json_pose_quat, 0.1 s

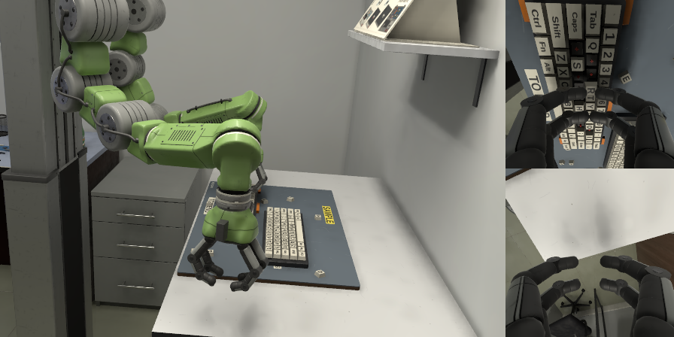R 407 -474 96, -2 -5 -100, 96 -28 0, 28, tips 18 -22 131, 18 22 131, -18 22 131, -18 -22 131. L 407 123 45, 0 -16 -99, 100 0 0, 9, tips 18 14 131, 18 -12 131, -18 -8 129, -18 8 129. Base. Camera 459 -1273 575, -2 95 -31, 100 5 7
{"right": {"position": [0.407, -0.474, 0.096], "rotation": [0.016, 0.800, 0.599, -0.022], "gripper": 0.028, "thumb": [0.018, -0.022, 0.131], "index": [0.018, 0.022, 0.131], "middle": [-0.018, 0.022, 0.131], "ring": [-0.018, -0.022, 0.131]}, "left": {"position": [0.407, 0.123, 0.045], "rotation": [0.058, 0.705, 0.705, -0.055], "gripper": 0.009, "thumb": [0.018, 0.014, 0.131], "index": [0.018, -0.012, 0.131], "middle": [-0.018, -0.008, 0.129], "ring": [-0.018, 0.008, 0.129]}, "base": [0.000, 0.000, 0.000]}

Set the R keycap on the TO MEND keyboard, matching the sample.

{"right": {"position": [0.407, -0.475, 0.096], "gripper": 0.027}, "left": {"position": [0.406, 0.120, 0.042], "gripper": 0.000, "thumb": [0.018, 0.012, 0.130], "index": [0.018, -0.007, 0.129], "middle": [-0.018, -0.007, 0.129], "ring": [-0.018, 0.007, 0.129]}}
